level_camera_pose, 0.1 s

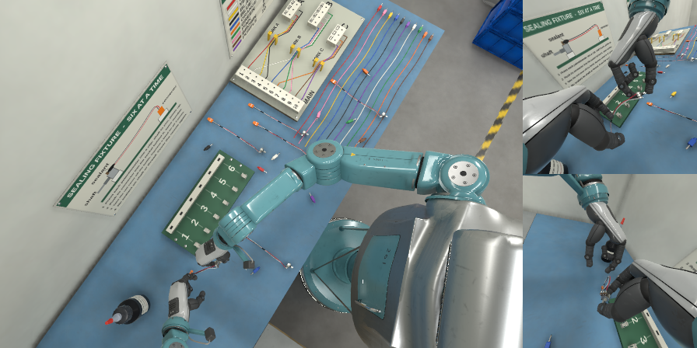R -124 962 -58, 15 95 -28, -96 8 -25, 8, tips 15 31 124, 15 62 125, 7 45 62. L -182 971 -125, 31 94 17, 48 0 -88, 20, tips 15 -23 125, 15 -71 126, 6 -44 74. Base. Camera 1139, 0 98 20, 100 0 0
R469741236515595472404508475008t500500500i500500500m500500500 L455743219531594517548500412020t500500500i500500500m500500500 B500500500

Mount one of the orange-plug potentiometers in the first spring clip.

R471736236519588457404507472000t501513496i502487496
